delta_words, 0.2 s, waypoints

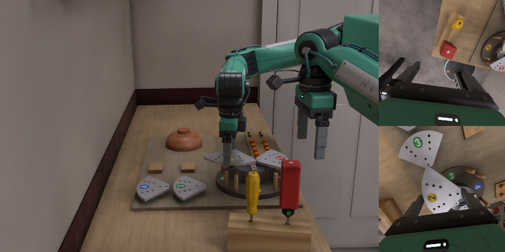R 107 506 1224, 0 100 4, 22 -4 97, 96. L 256 359 922, 0 100 0, -6 0 100, 110. Base. Camera 635, -1 32 95, 100 2 0

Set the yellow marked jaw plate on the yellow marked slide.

R right 37 down 1 near 26 tipaway 1 ccw 10 close 11 L right 0 tipaway 0 B500500500
